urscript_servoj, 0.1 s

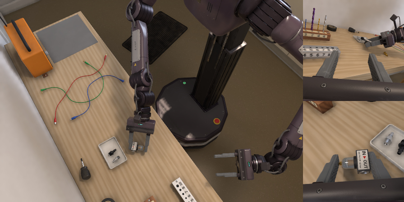R joints 44 -3 -80 56 -9 -24 -126, 565 224 35, 53 57 -63, 73 -68 0, 54. L joints -48 50 17 81 -11 61 -130, 361 468 100, 84 -53 -7, -50 -83 25, 56. Torso joints 858. Camera 709 526 1088, -26 -38 -89, -83 56 1
servoj([0.7732, -0.0479, -1.3947, 0.9727, -0.1607, -0.4196, -2.2026]) # right
rq_move(129) # right
servoj([-0.8354, 0.8668, 0.2999, 1.4060, -0.1837, 1.0569, -2.2708]) # left
rq_move(126) # left
set_torso([0.858])

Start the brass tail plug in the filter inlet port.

servoj([0.8045, 0.0439, -1.3858, 1.0778, -0.2268, -0.3278, -2.2190]) # right
rq_move(151) # right
servoj([-0.8467, 0.8731, 0.3006, 1.4371, -0.1816, 1.0201, -2.2733]) # left
